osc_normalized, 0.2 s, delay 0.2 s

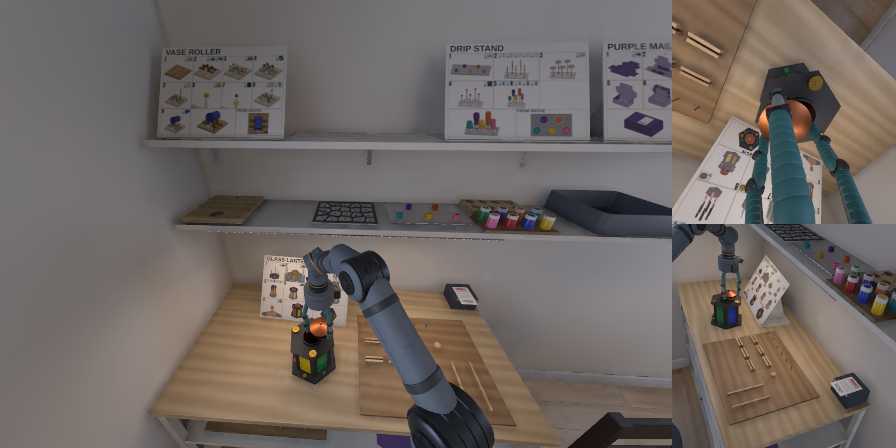R 583 258 193, 0 -1 -100, -96 28 0, 80. Base. Camera 31 174 915, 88 5 -47, 5 -100 0

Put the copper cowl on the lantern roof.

[-0.005, 0.045, -0.031, -0.011, -0.001, 0.016, -0.10, 0.000, 0.000, 0.000]
